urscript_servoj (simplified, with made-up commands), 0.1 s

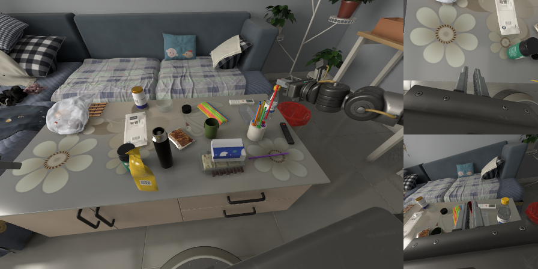R joints 106 86 -117 112 -3 -23 -87, 616 -519 782, 97 5 -22, 5 -100 -1, 8. L joints 111 70 -109 106 -60 -1 -74, 560 447 685, 47 -18 -87, -35 -94 0, 14. Torso joints 401. Base. Camera 127 -24 1099, 67 -21 -71, -30 -95 0
right: servoj([1.8511, 1.4965, -2.0347, 1.9528, -0.0452, -0.3974, -1.5163])
right: rq_move(236)
left: servoj([1.9444, 1.2256, -1.9093, 1.8562, -1.0427, -0.0161, -1.2881])
left: rq_move(223)
set_torso([0.401])
set_base([0.000, 0.000, 0.0000])

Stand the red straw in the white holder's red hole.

right: servoj([1.7828, 1.4807, -2.0683, 1.9364, 0.0845, -0.3749, -1.5782])
right: rq_move(234)
left: servoj([1.9445, 1.2265, -1.9093, 1.8569, -1.0424, -0.0165, -1.2884])
set_base([0.000, 0.000, -0.0005])
